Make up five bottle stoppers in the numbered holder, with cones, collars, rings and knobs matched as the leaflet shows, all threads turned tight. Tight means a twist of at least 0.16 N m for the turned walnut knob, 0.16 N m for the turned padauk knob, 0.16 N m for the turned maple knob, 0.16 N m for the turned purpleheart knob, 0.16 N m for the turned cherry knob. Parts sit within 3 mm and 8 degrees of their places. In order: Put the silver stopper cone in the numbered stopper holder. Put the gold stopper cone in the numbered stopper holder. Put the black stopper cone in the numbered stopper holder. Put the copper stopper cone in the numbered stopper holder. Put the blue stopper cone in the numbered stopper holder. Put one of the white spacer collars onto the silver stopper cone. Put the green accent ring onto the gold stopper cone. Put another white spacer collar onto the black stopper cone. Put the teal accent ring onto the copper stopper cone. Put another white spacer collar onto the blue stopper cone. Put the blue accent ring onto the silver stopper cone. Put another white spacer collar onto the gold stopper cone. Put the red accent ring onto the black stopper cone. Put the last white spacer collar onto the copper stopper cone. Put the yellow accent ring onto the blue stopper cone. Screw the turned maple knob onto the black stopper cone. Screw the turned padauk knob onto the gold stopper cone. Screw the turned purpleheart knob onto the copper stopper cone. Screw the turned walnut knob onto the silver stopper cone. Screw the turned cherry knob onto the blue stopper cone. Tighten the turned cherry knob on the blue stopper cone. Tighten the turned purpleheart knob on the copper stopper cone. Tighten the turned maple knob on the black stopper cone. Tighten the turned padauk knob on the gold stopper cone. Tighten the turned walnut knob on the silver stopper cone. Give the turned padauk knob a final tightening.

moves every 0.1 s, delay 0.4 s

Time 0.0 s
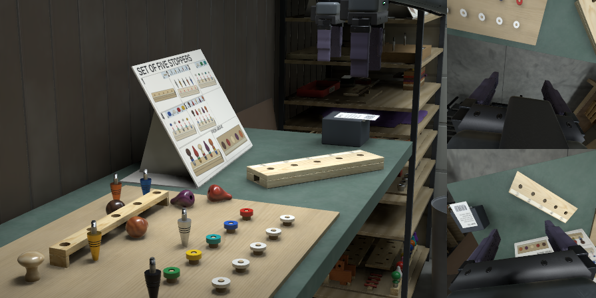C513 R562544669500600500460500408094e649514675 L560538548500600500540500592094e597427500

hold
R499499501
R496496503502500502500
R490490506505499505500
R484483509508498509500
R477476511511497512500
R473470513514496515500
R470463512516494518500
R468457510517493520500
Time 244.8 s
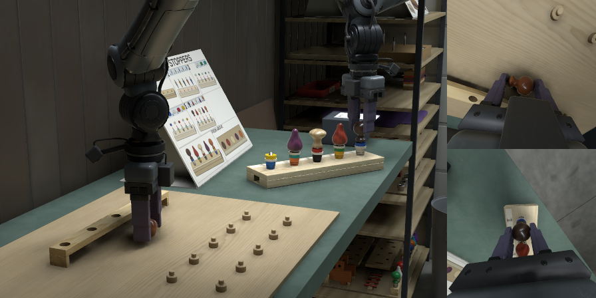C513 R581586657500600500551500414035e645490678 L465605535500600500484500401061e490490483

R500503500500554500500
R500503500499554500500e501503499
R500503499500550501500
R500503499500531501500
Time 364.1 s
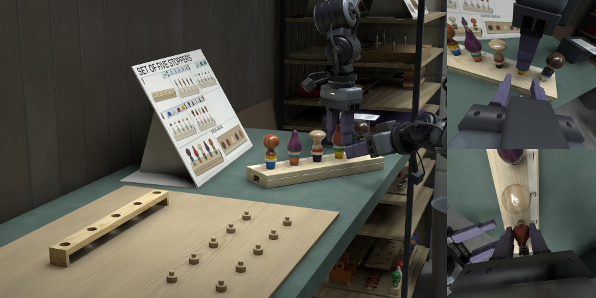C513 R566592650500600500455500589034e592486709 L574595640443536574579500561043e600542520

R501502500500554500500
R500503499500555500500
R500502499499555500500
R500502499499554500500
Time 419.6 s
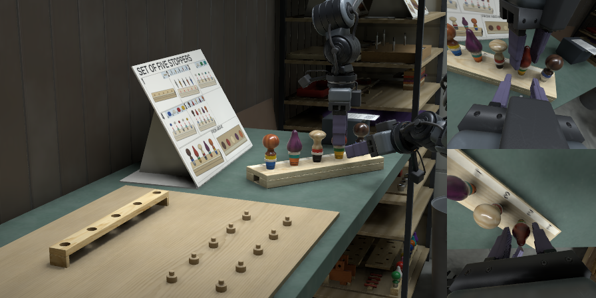C513 R567591650501600500524500597045e594489709 L574594639443536574579500561042e599541519

R506466534500500500540e522469526 L506481477501500501540
R506472531500500499540e521471521 L504487484501500501540e503494490
R504479524500500499540e517477515 L502494492500500500528e499495493
R503487516500500499540 L499498498
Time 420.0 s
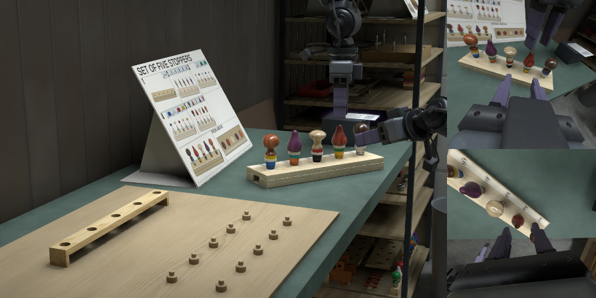C513 R567574654500600500524500597045e595477715 L577583625443537574579500561042e598535505

R502493508500500500540
R500498502500500500540
R500500500500500500538
hold
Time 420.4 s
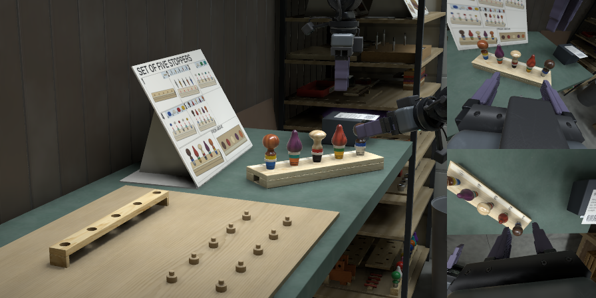C513 R570561667500600500524500597045e605464725 L579577618443536574579500561094e599531497

hold
hold
hold
hold
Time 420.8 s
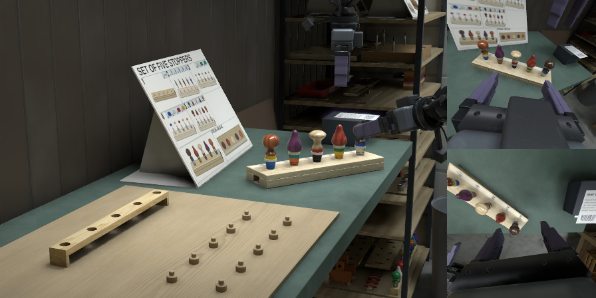C513 R570560669500600500524500597084e607463726 L579577618443536574579500561094e598531497

hold
hold
hold
hold
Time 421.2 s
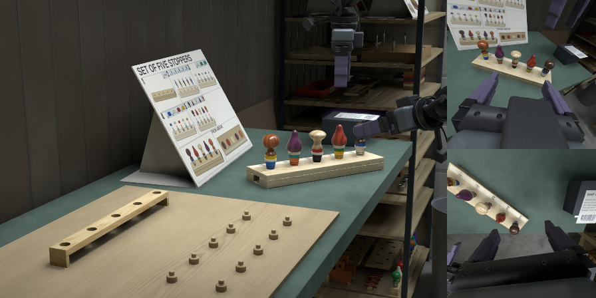C513 R570560669500600500524500597094e607463726 L579577618443536574579500561094e598531497

hold
hold
hold
hold
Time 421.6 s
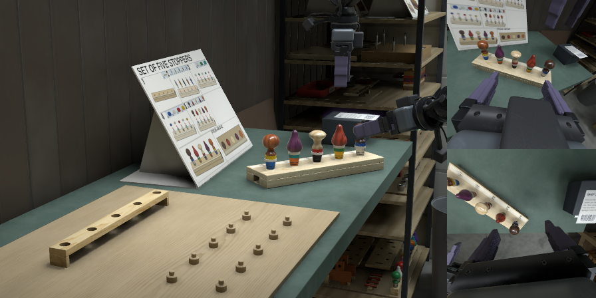C513 R570560669500600500524500597094e607463726 L579577618443536574579500561094e598531497

hold
hold
hold
hold
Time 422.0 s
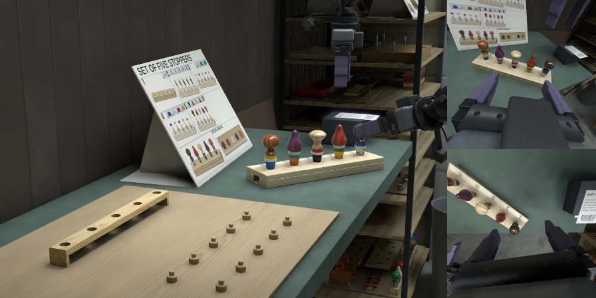C513 R570560669500600500524500597094e607463726 L579577618443536574579500561094e598531497

done
